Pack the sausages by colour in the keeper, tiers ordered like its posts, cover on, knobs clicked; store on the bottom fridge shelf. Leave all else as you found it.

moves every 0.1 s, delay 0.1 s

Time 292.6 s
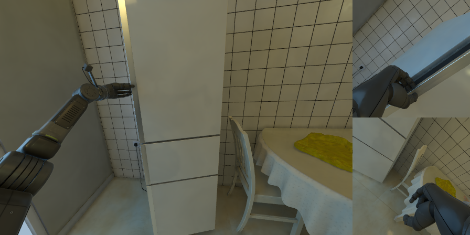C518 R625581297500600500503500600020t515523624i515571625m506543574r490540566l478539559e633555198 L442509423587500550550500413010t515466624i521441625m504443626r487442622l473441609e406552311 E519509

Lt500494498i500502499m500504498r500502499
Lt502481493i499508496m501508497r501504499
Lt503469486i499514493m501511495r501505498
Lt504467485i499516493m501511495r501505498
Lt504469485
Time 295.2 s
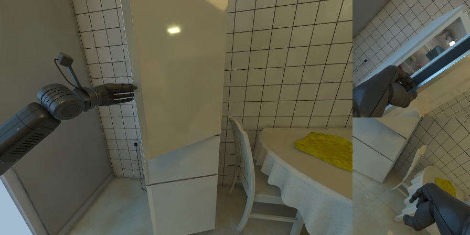C518 R624581297500600500503500600020t515523624i515571625m506543574r490540566l478539559e633555198 L460509375588500548548501412004t516462624i522443625m504443625r487442621l472447609e382558291 E519509

L510499482
L504499490499502500500
hold
L497499499500502500500t505466482i499513495m500507498r500501500
hold
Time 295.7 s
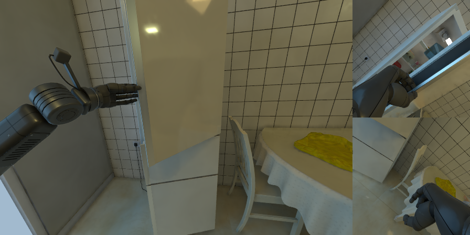C518 R624581297500600500503500600020t515523624i515571625m506543574r490540566l478539559e632555198 L466509367588500548548500412004t516463624i521444625m504443625r488443620l472447609e382557291 E519509

hold
hold
R497510499501503500500 Lt503474488i499510496m501505498
R495524500502506500500 L497499498t501490497i499503499m500502500
R493538501502508499500 L495499497500502500500t500501500i500499500m500499500r500499500l500499500
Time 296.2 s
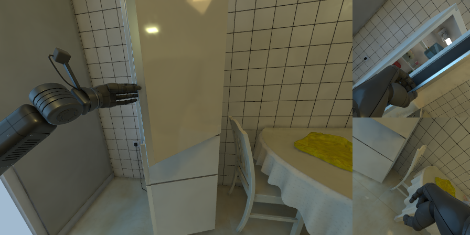C518 R624581297500600501504499600020t515523624i515571625m506543574r490540566l478539559e632555197 L466509367588500547547501412004t516463624i522444625m504444625r488443621l472447609e382558291 E519509

R491547502503510499500 L492499495500503500500t500501500i500499500r500498500l500498500
R490552503504512499500 L486499496500506500500t500502499i500499499m500499499r500498500l500497500
R489554502504512499500 L482500499499510500500t500502500i500498500m500498500r500497500l500497500
R490553501503510499500 L479500505499514500500t500506500i500494500m500494500r500494500l500492500
R492554500502509500500e501506509 L478500511500517500500t499509501i500491501m500491500r500491500l500487500
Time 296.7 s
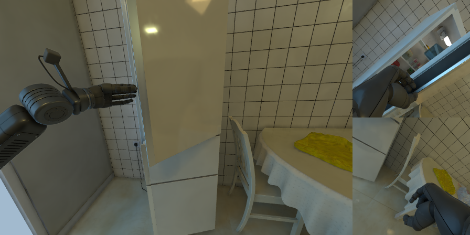C518 R620608299502600506524494597020t515523624i515571625m506543574r490540566l478539559e633562195 L462509365592501539539500408009t516465624i521441624m504441625r488441621l472444609e379559287 E519509

R493554496501506500500e501504508 L482498515500519500500t499507500i500493500r500494501
R494553492500503500500 L487498518500519500500l500493500
R494554490499501500500 L494498519501519500500l500497500
R495554489498500501500 L499499520501519500500e519496524
R495553489498500501500 L506499518500517500500r500499500e523493526
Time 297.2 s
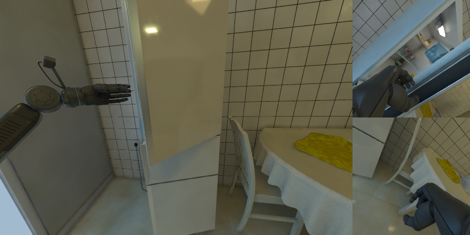C518 R616638296502600506533493594020t515523624i515571625m506543574r490540566l478539559e634566200 L454509373600501506506500400026t515473624i522433625m504433625r488433622l472431609e381560291 E519509

R495553489498500500500 L512497514501514500500e525495526
R495554489498500500500 L515499507501510500500
R495553489 L515499500500506500500
R494552488499500501500 L513498491500503500500
R494552487498500501500e495524519 L512498485
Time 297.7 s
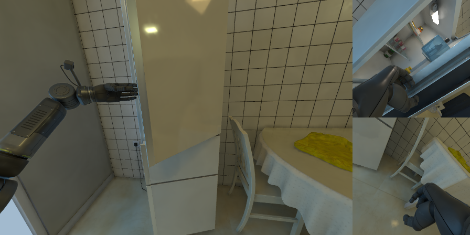C518 R613668290501600502532497595020t515523624i515571625m506543574r490540566l478539559e633574208 L459509378599501483483500401026t515474624i522433625m504432625r488432622l472430609e392558301 E519509

R494551485498500501500e494524517 L513499480500501500500
R493549482497500501500e493526513 L517499476
R492548476496500501500e493527508 L520499473500501500500m500502500
R491546474495500502500e492526506 L521499472500501500500
R491546472495500502500e491527505 L525499469500502500500m500501500
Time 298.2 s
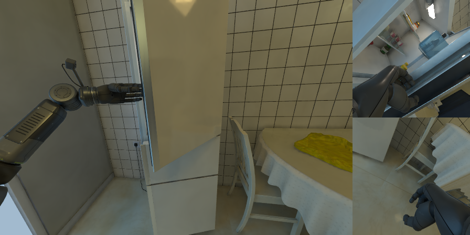C518 R609696281499600497532504595020t515523624i515571625m506543574r490540566l478539559e630588215 L468509368598500481481500402027t515474624i522433625m504432625r488432622l472430609e388559298 E519509

R491545472495501501500e489528504 L529498467500502500500
R491546471495500501500e487529503 L534499465500503500500
R491545472495500502500e486529503 L537498465
R491546471495500502500e484531502 L540499465500502500500
R491542473495500502500 L539499468500503500500
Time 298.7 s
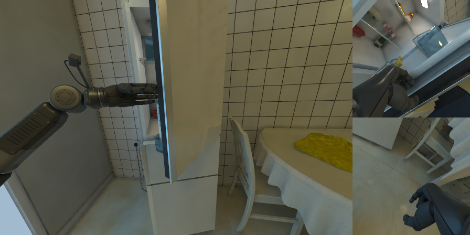C518 R605720267496599488532513594020t515523624i515571625m506543574r490540566l478539559e624604218 L482509352598500478478500402026t515474624i522433625m504432625r488432622l472430609e386558295 E519509

R495525483 L524499480
R498508494 L508499493
hold
hold
hold
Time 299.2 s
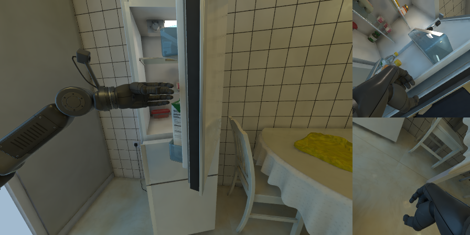C518 R601734258494598482532519593020t515523624i515571625m506543574r490540566l478539559e619612217 L495509342597500475475500403026t515474624i522433625m504433625r488432622l472430609e387556297 E519509

hold
R501499500
hold
R501499500
hold
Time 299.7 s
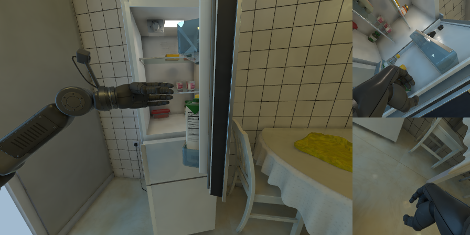C518 R601734258494598482532519593020t515523624i515571625m506543574r490540566l478539559e619612217 L495509342597500475475500403026t515474624i522433625m504433625r488432622l472430609e387556297 E519509

hold
R500499500
hold
hold
hold
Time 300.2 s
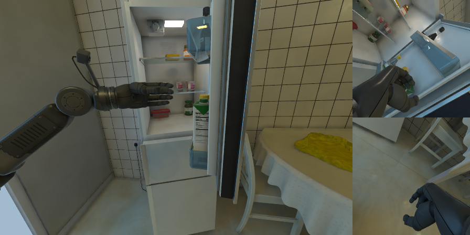C518 R602734258494598482532519593020t515523624i515571625m506543574r490540566l478539559e619612217 L495509342597500475475500403026t515474624i522433625m504433625r488432622l472430609e387556297 E519509

R495514484497500501500 L519499487500501500500
R490530468494500502500 L538499476
R487535458494500502500 L547499473500502500500
R487531457494500502500e484521490 L546499476500502500500e521482514
R487529455493500502500e484520491 L545499478500502500500e524480515
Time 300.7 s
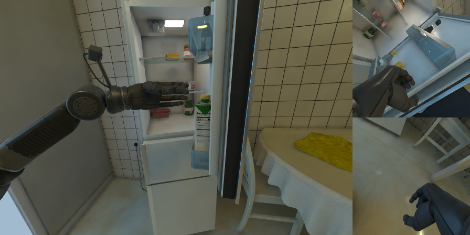C518 R598744247491597476531526591020t515523624i515571625m506543574r490540566l478539559e615619215 L507509335596500473473500404026t515474624i522433625m504433625r488432622l472430609e392552301 E519509

R486528455493500502500e481521489 L545499480e528481516
R486528456493500502500e479522486 L544500483500499500500
R487527459494500502500e477521486 L543499484500496500500
R489523465495500502500 L545501487500493500500m500496501
R493516476496500501500 L545500490500491500500m500496501
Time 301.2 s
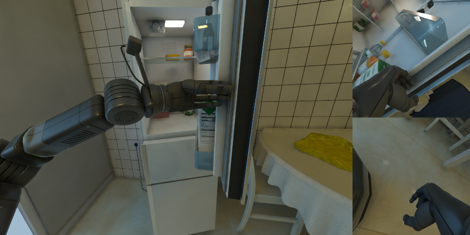C518 R591758225488593465530537588020t515523624i515571625m506543574r490540566l478539559e604630208 L529509325596501473473500404025t515474624i522433625m504436624r488432622l472430609e409542310 E519509

R497508488 L542500493499490499500m500495501
R499502497 L539499494500490499500
R500499500 L538499495500491500500e554500512
L536499496500491500500m500497501e556508512
L535500497500491499500e554510507
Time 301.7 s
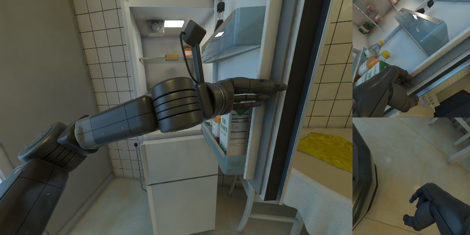C518 R588764216486591460530542586020t515523624i515571625m506543574r490540566l478539559e599634206 L554509320600501491491500400027t515474624i522433625m504432625r488432622l472430609e435538318 E519509

L534499498500492499500e547500500
L532499498500493500500m500499500e541493495
L529499499500493500500e536491492
L527499500500493500500m500501499e534492491
L526499501500493500500m500502499e533493490
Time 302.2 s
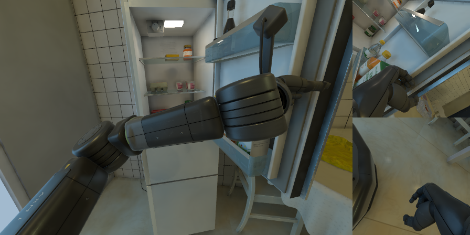C518 R588764216486591460530542586020t515523624i515571625m506543574r490540566l478539559e599634206 L571509320600501505505500400027t515474624i522433625m504431626r488432622l472430609e459538317 E519509

L525499501500494499500e531494489
L524499501500494499500m500501500
L522499502500494500500
L520498503500495500500e523490486
L518499503500495500500e516483484
